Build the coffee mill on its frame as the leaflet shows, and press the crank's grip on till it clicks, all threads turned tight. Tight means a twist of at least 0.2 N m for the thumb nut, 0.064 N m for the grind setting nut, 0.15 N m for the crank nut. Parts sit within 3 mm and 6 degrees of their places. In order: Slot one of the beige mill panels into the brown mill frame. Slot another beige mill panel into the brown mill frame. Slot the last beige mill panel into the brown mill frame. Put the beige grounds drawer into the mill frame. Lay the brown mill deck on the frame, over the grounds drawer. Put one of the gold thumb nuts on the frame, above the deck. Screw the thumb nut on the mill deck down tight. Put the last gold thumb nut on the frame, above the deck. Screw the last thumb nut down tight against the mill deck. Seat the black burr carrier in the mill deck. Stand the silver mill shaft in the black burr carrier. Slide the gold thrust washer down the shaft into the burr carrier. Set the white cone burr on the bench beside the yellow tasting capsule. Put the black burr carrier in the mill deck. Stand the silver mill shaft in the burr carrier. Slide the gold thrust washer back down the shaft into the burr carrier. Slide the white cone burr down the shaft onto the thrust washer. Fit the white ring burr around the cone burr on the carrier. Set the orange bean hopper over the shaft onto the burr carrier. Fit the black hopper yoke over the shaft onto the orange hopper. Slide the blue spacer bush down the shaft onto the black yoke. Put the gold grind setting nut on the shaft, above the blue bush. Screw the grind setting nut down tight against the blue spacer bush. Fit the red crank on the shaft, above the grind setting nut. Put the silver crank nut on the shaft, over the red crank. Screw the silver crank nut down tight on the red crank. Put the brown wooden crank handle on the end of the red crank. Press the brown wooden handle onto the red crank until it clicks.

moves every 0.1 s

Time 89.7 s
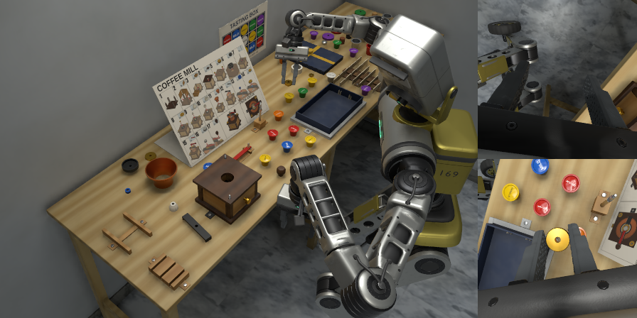C545 R542743588491589455402499518026e617706612 L533744430500600500410499543063e557709365

hold
hold
hold
hold
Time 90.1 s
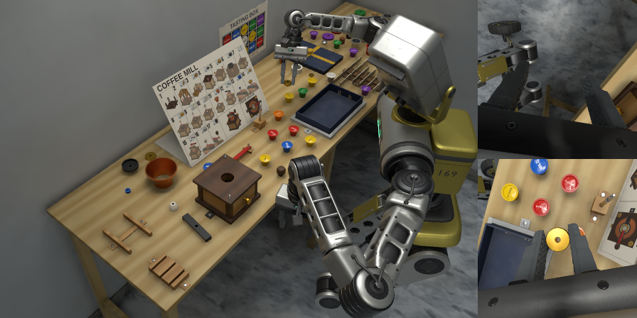C545 R541743588491589455402500518026e616706612 L532744430500600500410500543063e556709365

R494501492
R486501482
R477502469
R469503460
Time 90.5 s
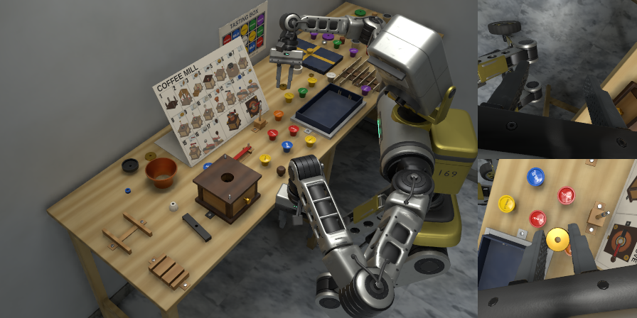C545 R535744580492589455402500518026e610706612 L532744430500600500410500543063e556709365

R465504454
R464504452
R464504452e454497486
R464504453e455496483
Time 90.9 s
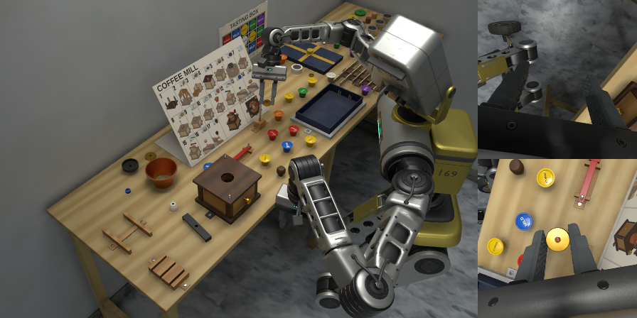C545 R519746560492589455402500518026e591706608 L532744430500600500410500543063e556709365

R463504453
R463505453
R464506453
R464506453
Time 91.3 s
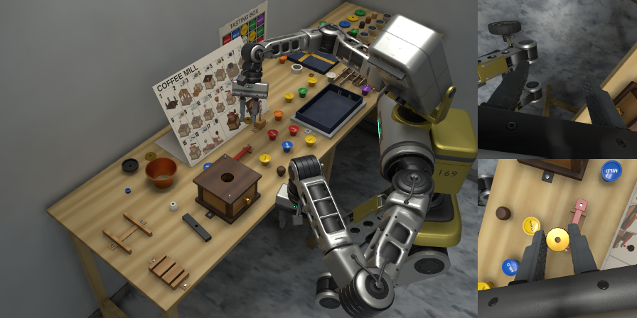C545 R503748540492589455402500518026e571705597 L532744430500600500410500543063e556709365

R466508455
R468510459
R476511469
R485511481
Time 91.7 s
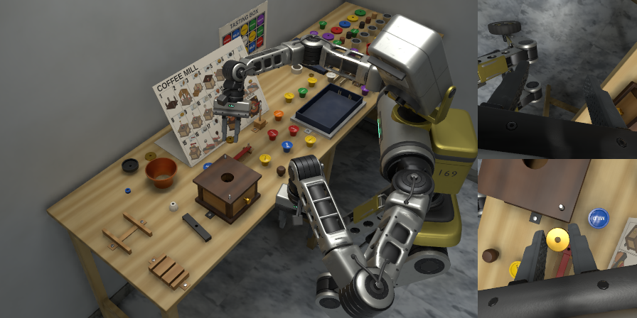C545 R489752522492589455402500518026e556707583 L532744430500600500410500543063e556709365

R493507492
R497503499
hold
hold
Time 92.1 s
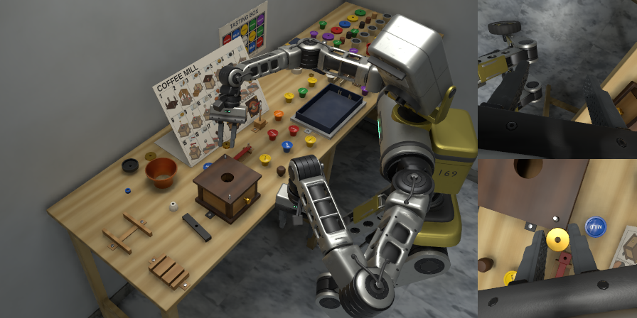C545 R487754520491589455402500518026e554708580 L532744430500600500410500543063e556709365

R500500494
R499500488e495496493
R498501486
R498502488500500500500
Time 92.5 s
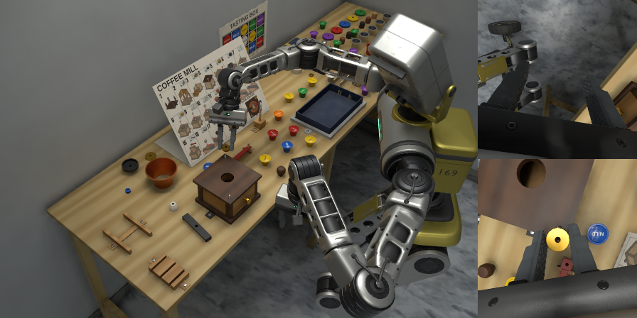C545 R486754516491589455402500518026e553707578 L532744430500600500410500543063e556708365

R499504492
R499503497
R500505499
R500507500
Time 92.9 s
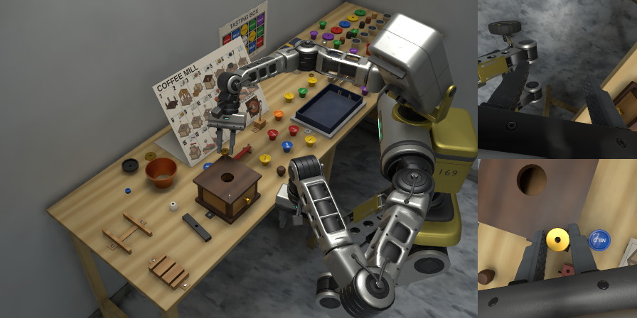C545 R486756514492589455402500518026e552708577 L532744430500600500410500543063e556708365

R500508500
R500508500
hold
hold
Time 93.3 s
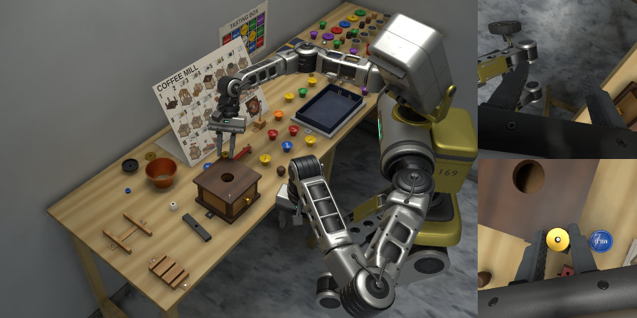C545 R486759514492589455402500518026e552709577 L532744430500600500410500543063e556708365

hold
R501501500500500500510
hold
hold
hold
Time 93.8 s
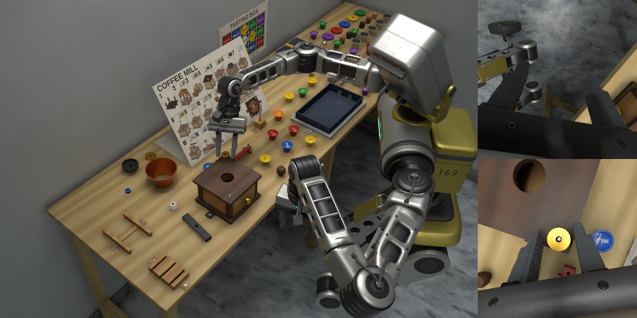C545 R486759514492589455402500518036e552709577 L532744430500600500410500543063e556708365

R499499500502500499500
R499499501505500499500
R500500501511500498500
R501501502517500497500
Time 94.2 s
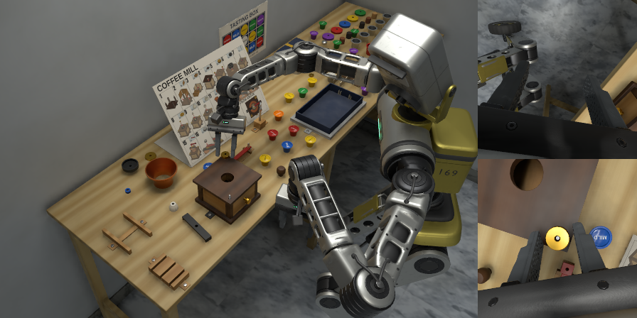C545 R486759514494593463402500518036e550707574 L532744430500600500410500543063e556708365

R500500501521500497500
R500501502522500497500
R500501502519500497500
R500501501514500498500
